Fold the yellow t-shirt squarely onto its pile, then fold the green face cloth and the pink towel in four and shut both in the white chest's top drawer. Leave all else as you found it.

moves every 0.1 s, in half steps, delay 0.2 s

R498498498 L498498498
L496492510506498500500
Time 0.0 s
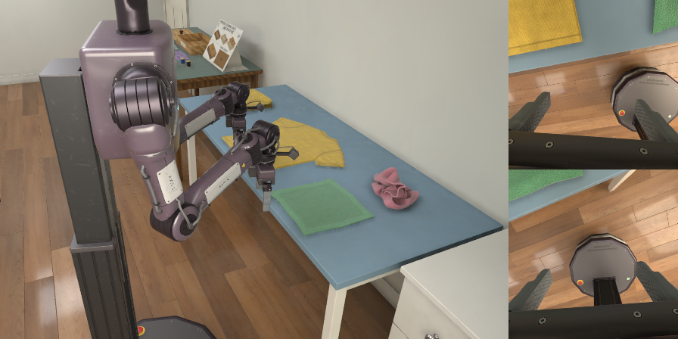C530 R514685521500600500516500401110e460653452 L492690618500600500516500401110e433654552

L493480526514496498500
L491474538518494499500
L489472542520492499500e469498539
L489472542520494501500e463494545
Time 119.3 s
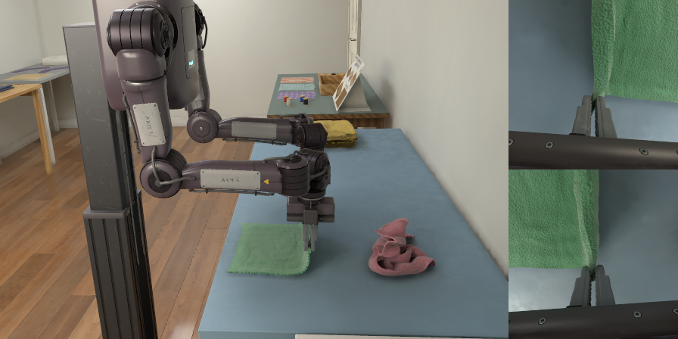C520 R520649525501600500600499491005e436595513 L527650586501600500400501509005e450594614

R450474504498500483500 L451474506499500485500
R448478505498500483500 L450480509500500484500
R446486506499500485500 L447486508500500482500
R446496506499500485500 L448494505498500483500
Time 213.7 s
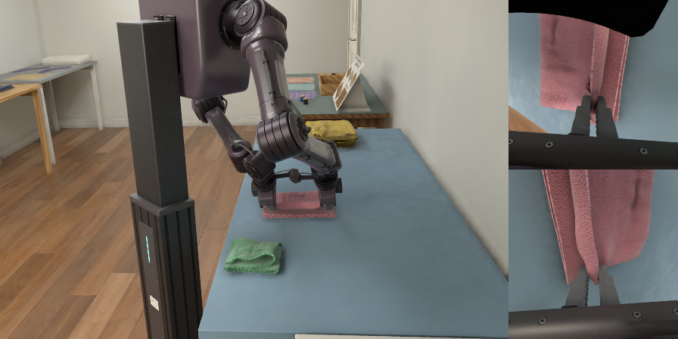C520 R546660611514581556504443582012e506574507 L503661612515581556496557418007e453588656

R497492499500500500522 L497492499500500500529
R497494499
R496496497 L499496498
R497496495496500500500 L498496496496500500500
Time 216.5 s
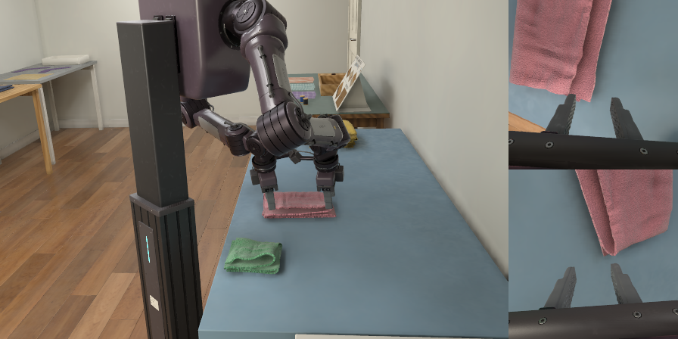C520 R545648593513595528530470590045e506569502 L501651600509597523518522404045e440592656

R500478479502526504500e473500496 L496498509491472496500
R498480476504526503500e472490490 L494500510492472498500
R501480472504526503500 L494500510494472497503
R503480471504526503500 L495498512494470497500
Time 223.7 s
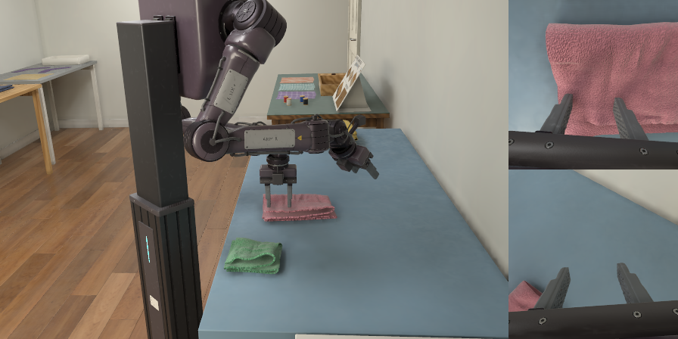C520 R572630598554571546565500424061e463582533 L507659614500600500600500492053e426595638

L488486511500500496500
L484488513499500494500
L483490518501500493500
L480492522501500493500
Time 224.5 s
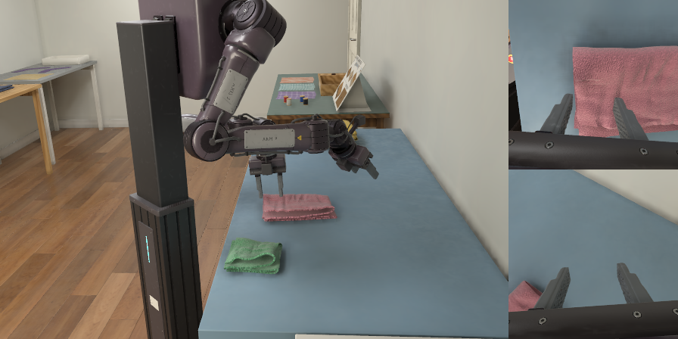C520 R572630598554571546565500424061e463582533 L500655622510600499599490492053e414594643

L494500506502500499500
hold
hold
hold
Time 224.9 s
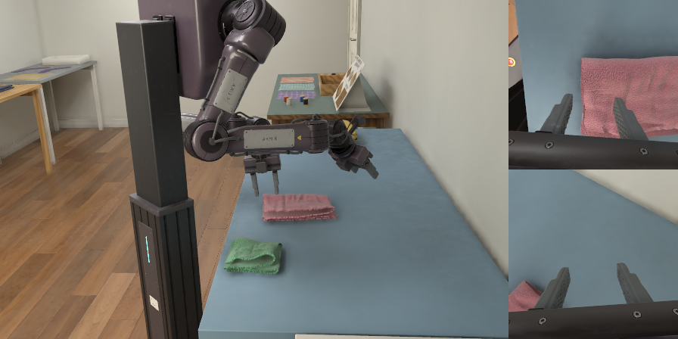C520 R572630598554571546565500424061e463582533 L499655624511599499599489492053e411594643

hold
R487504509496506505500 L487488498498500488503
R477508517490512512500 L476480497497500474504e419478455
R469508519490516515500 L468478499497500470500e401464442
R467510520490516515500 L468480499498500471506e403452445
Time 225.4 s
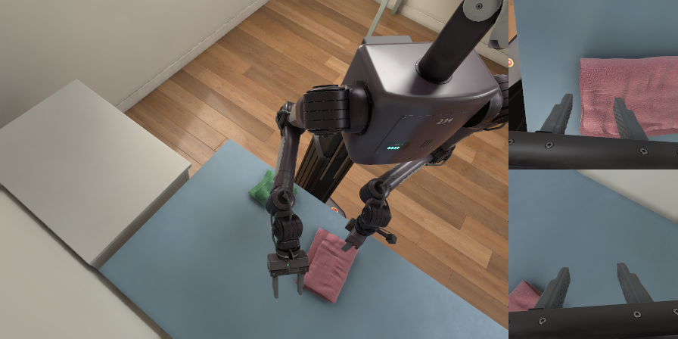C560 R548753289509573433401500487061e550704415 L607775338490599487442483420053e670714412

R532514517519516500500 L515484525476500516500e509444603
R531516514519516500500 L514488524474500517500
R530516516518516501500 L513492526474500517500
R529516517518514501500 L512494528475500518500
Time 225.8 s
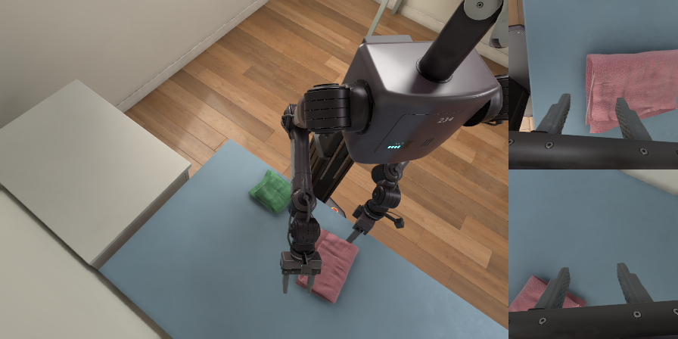C560 R556756292500583445400501501061e550705413 L611771344476591466446459427059e672702435

R528518519519516500500 L512498530475500518500
R529520522519516500500 L515502534473500519500
R530522524517516498500 L515504537472500520500
R530522527516518496500 L515506537473500521500
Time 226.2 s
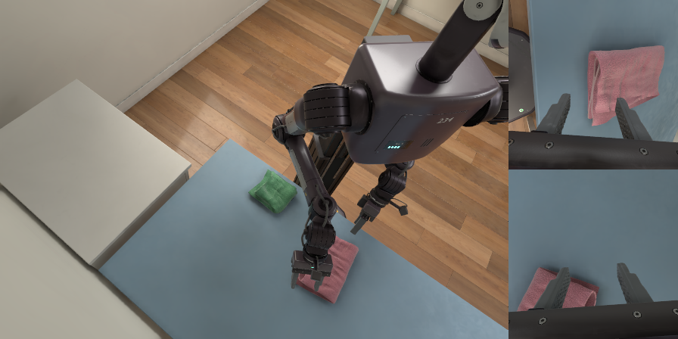C560 R563760297495590457401500513061e540709403 L613770351464579450453438437059e683690444

R532524528517518494500 L514508536472500520500
R536526530517518494500 L512508535472500520500
R536528533517518494500 L509508531472500520500
R535528532516518496500 L506510525472500520500
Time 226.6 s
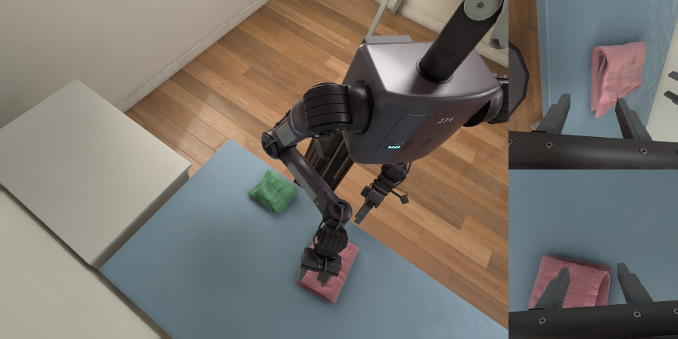C560 R571766303493595470403502526061e535712393 L617772359453560435465420452059e691684446

R537530531517516494500 L504514516473500519500
R537530529516516493500 L500516512473500519500
R535528528516516493500 L499520509472500520500
R529526526517516494500 L499522509473500519500
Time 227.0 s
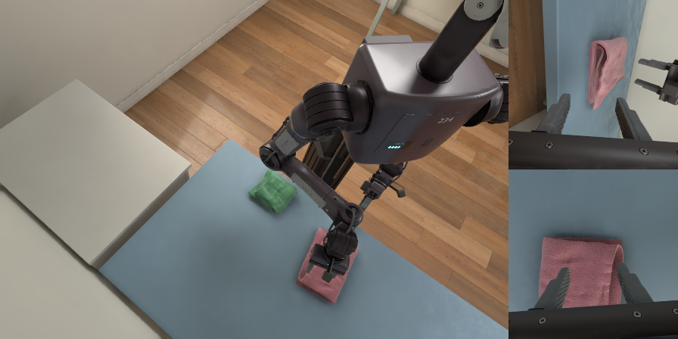C560 R578772309494598481407501537061e538714387 L618775363446540426476409467059e691686444

R523526520517518494500 L499520506473500519500
R519524516515516495500 L498518503474500520500
R513522513509510496500 L499514502483500513500
R510520511506502497500 L497510501489500507500
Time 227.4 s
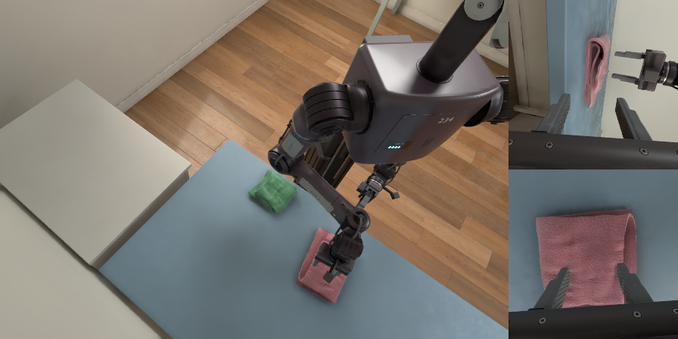C560 R585778314497600496414500550061e545715385 L618780365442513420493401490059e686696438

R509518512504500498500 L496508500492500505500
R507516509501500498500 L497508498492500505500
R506514506501500498500 L496506495492500505500
R501514505501500498500 L496504495494500506500
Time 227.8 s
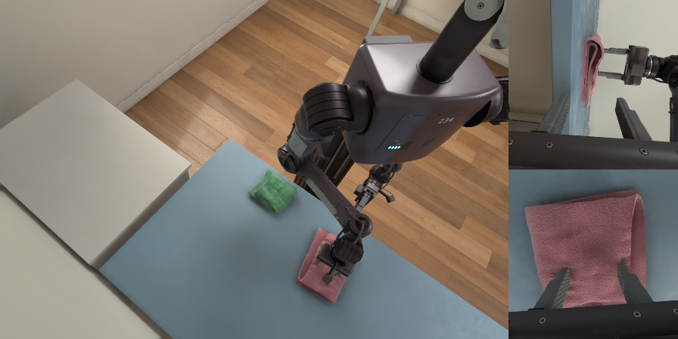C560 R587782316499600499414500552061e552715389 L617782365441505419497400496059e683700434

R501512503501500498500 L498502496496500502500
R500510500501500498497
R497508501500500500500
R499506502
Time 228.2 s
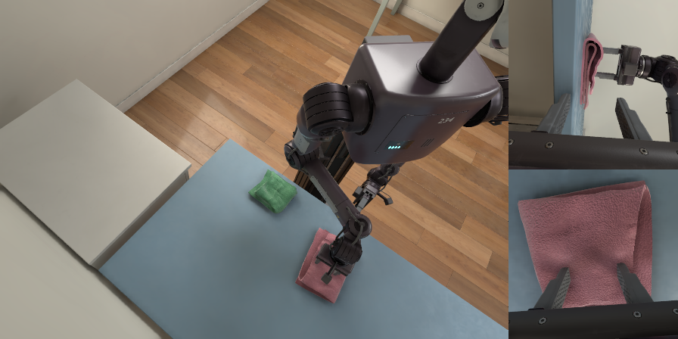C560 R587785317500600500414500552061e556714391 L617783364441500419500400500059e681702432

R499506502500500500508
hold
hold
hold
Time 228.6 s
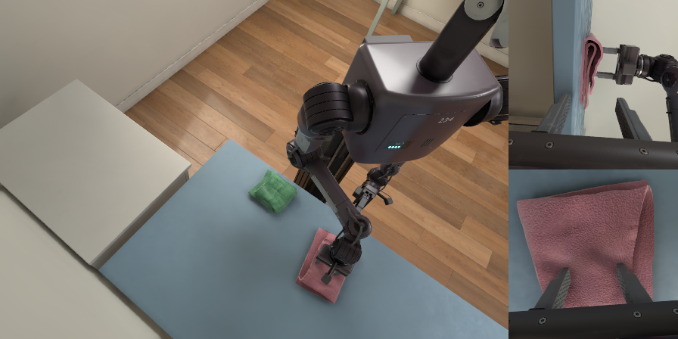C560 R588786317500600500414500552059e556714392 L617783364441500419500400500059e681702432

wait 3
L497498501
L496500500
L497500498
hold
hold
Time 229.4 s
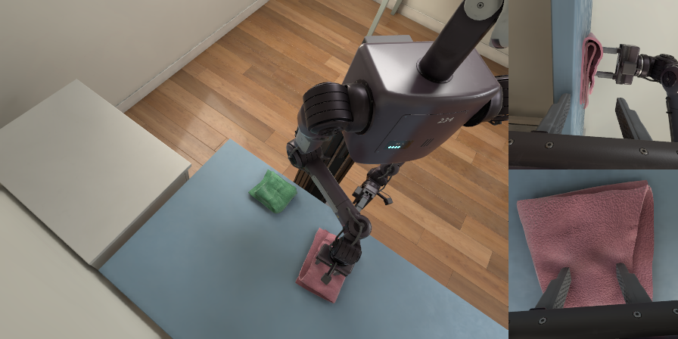C560 R588786317500600500414500552059e556714392 L617783364441500419500400500059e681702432

hold
R500504504
R504504509
R508504514
R509504517502502501500
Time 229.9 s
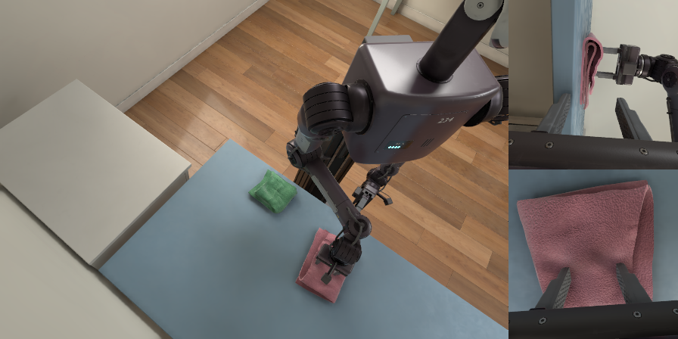C560 R588786317500600500414500552059e556714392 L617783364441500419500400500059e681702432

R510504522e508498510 L499500502
R511504525500502500500
R516504528501504498500
R515504530
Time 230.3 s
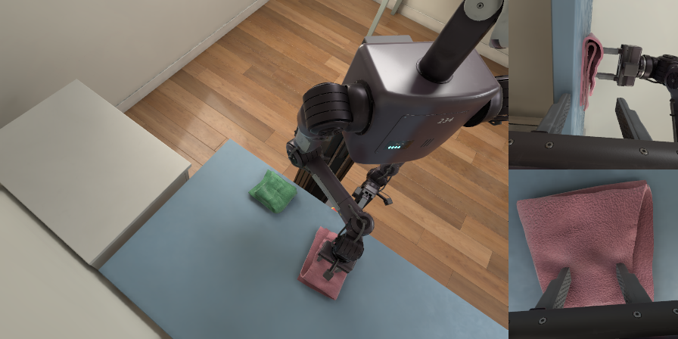C560 R590786321500600499415500553059e557714394 L617783364441500419500400500059e681702432

R517504533502504501500
R519504534
R519504534500502500500
R519504534501504498500
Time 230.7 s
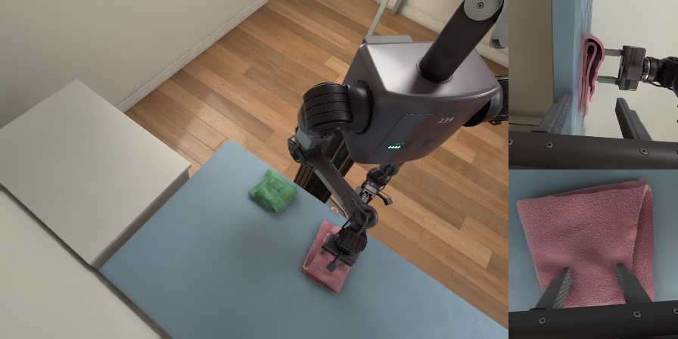C560 R594786327499600500417500555059e557713396 L617783364441500419500400500059e681702432

R519504534
R519504534502504501500
R517504533
R516504528501502498500
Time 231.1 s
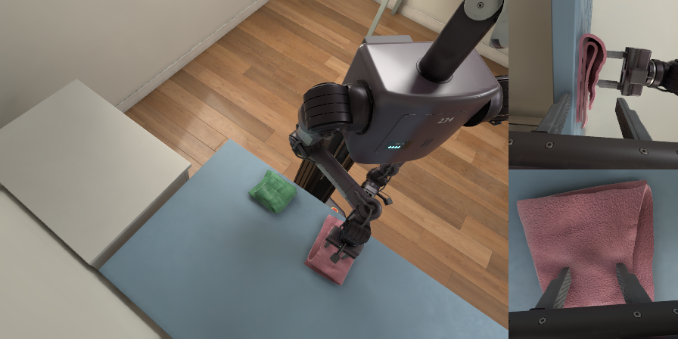C560 R599786334499600500419500558059e559711400 L617783364441500419500400500059e681702432

R514504524501502498500e499494513
R513504526e491498507
R512504523e489500503
R510504522e491500504
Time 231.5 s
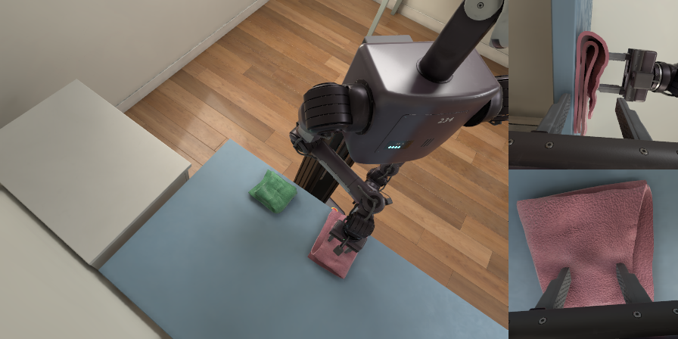C560 R601785338500600499419500559059e558710403 L617783364441500419500400500059e681702432

R511504520e497498505
R511504520
R511504520
R511504520
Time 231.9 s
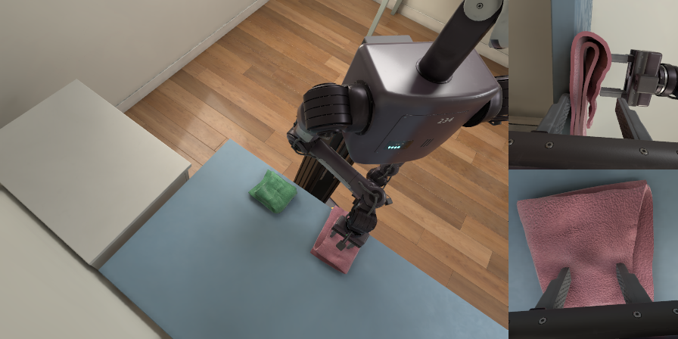C560 R604786342500600499419500559059e557710404 L617783364441500419500400500059e681702432

R511504520
R509504519
R509504517
R508504514
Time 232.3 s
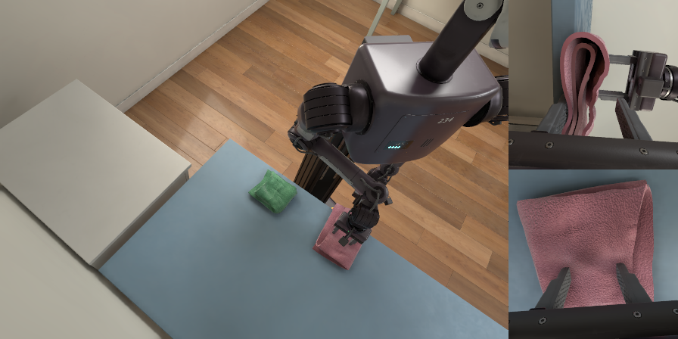C560 R606786345500600499419500559059e558709405 L617783364441500419500400500059e681702432

R506504510
hold
hold
hold
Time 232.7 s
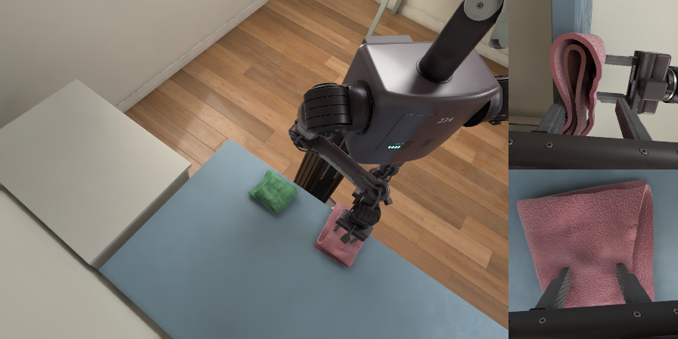C560 R607786347500600499419500559059e558709406 L617783364441500419500400500059e681702432

L500500500500500500491
hold
hold
hold
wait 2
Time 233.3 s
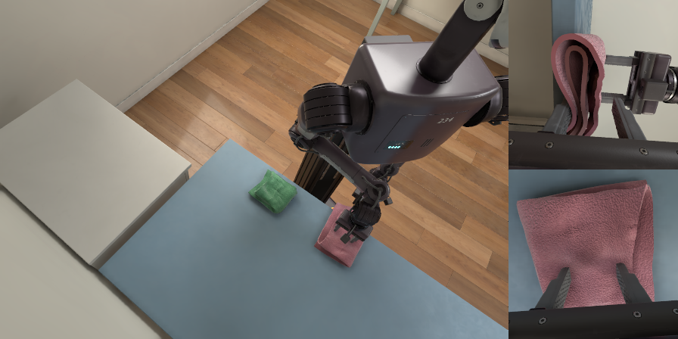C560 R607786347500600499419500559059e558709406 L617783364441500419500400500050e681702432

L498500499500500500490
L498504499
L497506501500500500490
L497508501
L500510500500500500490
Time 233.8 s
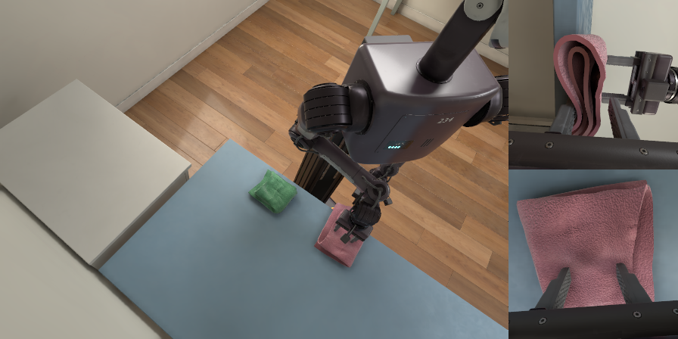C560 R607786347500600499419500559059e558709406 L616784364441500419500400500030e681703431

L500512500
L498510499500500500490
L497510501
L500508500500500500494
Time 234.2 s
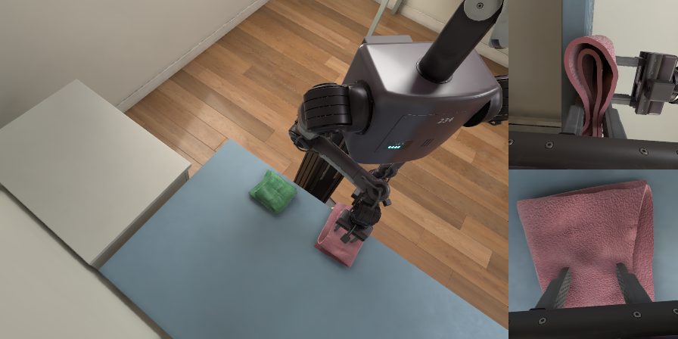C560 R607786347500600500419500559059e558709406 L617786364441500419500400500013e679704429

L500508500500500500494
Re483504490 L500506500500500500494
Re456514472 L500502500500500500494
Re441518458 L498502499501500498494
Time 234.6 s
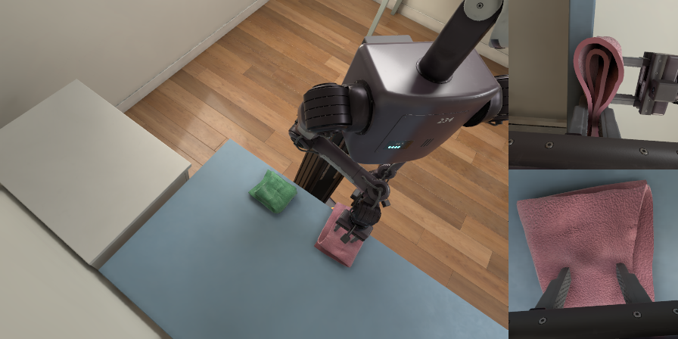C560 R608786347500600499419500559059e557710405 L617788364441499419500400501011e678705428

Re441514458
Re447508464
Re452504472
Re458500477
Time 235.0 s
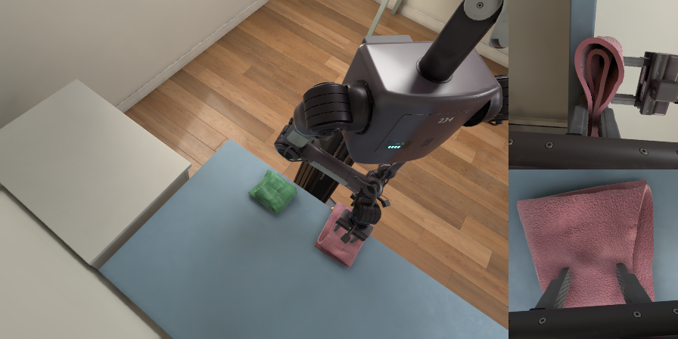C560 R608786347500600499419500559059e544713395 L617788364441500419500400500010e678705428

Re464498483
Re469496486
Re473496491
Re476496493
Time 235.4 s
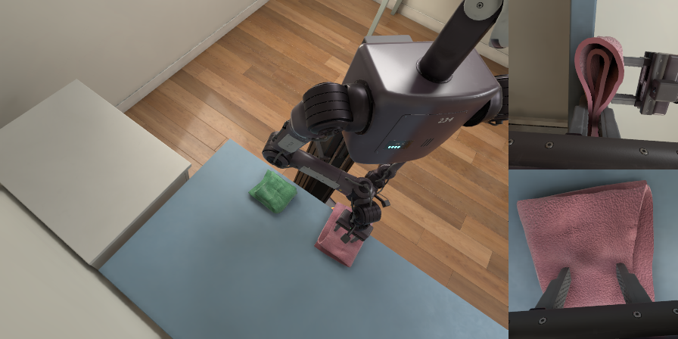C560 R608786347500600500419500559059e535713390 L617788364441500419500400500010e678705428

R498500503
R497492501e485496494
R497482501
R496472500
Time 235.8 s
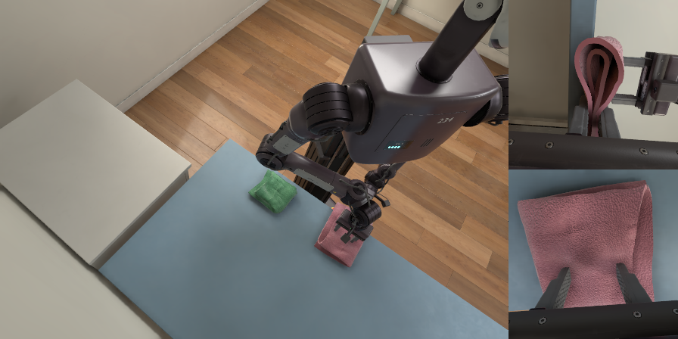C560 R608785347500600500419500559059e531712387 L617788364441500419500400500010e678705428

R495462497
R494460494
R493460489496496502500
R489462484490488506500
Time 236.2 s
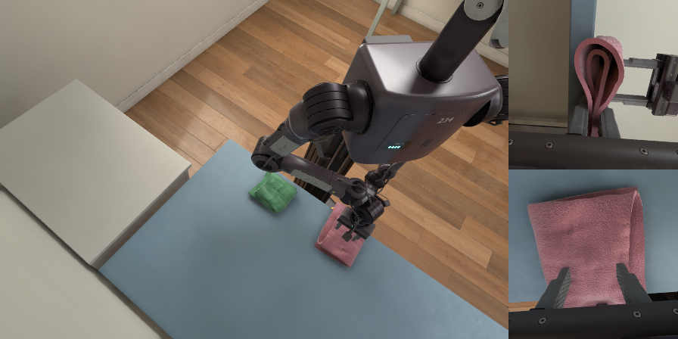C560 R607777346500600500419500559059e527712384 L617788364441500419500400500010e678705428

R479464476486484508500
R470464468484482507500
R463462460484482507500
R457460454485482510500
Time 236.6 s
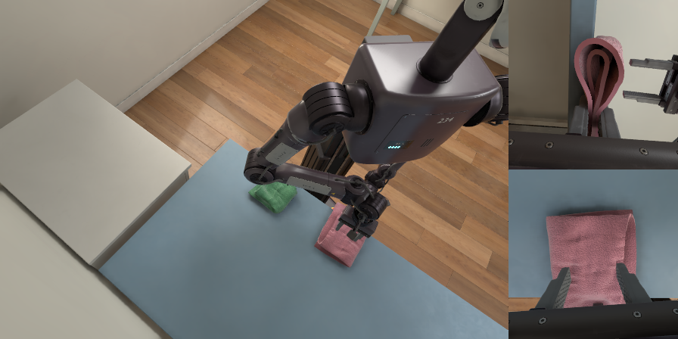C560 R602769341496599489413502549059e519709369 L617788364441500419500400500010e678705428

R455460450483482509500
R454464448484484507500
R455466450484482507500
R457470451483482509500
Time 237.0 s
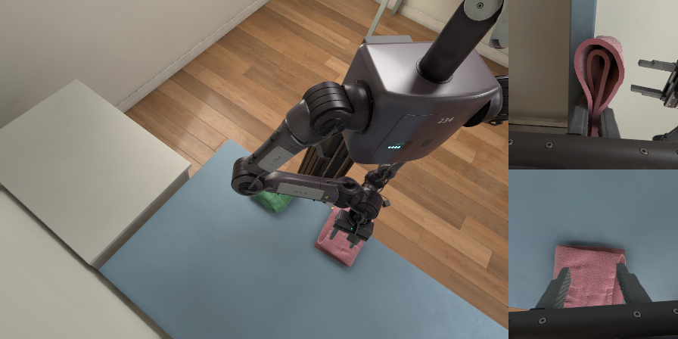C560 R593760330492597477407501537059e510702359 L617788364441500419500400500010e678705428

R458472452484482507503
R461476456484482504500
R462478459483482502504
R462478459483482502500
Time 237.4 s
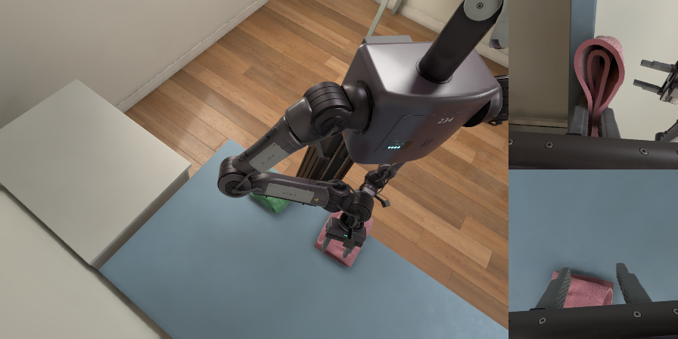C560 R583754320492593463403501523059e501693354 L617788364441500419500400500010e678705428

R464478458483482502500
R464480458483482502500
R463480457484482500504
R463482457484482500500
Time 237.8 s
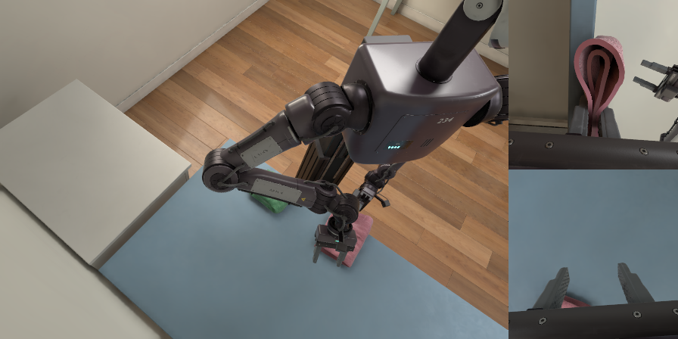C560 R575749310497587451400502509063e491682353 L617788364441500419500400500010e678705428

R462484459483482502500
R461484456483482502500
R464486455483482502503
R463488457483482502500
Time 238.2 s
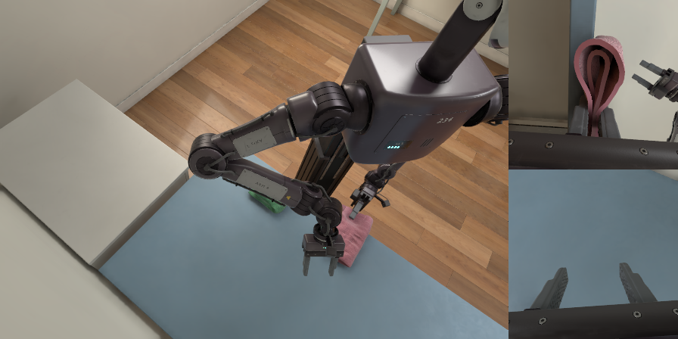C560 R567746300504580440400501495067e484670357 L616788364441500419500400500010e678705428

R471492467486486501500
R488496486
hold
R502498501500500500500
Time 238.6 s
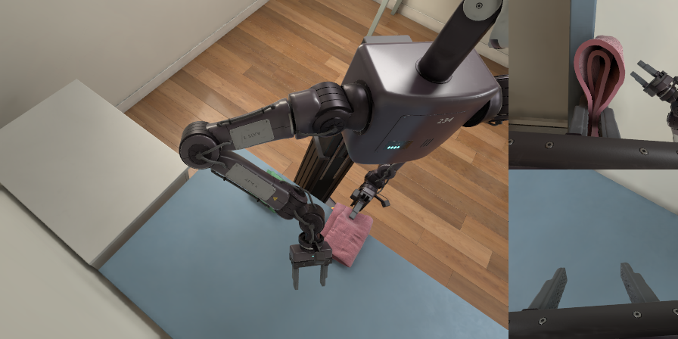C560 R561744293510574434401500485070e481661357 L616788364441500419500400500010e678705428

hold
hold
R501500503 L499494502
L500488500503500499500
